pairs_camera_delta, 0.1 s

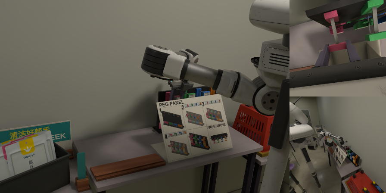R 150 6 1447, -19 77 61, 90 -11 42, 41. Base. Camera 702, 4 -94 -34

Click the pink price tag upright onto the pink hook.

position x=-2 y=-2 z=+5 rotation rx=+0.0 ry=+0.0 rz=+0.0 grip=-39 | base forward=+0 left=+0 turn_left=+0.0
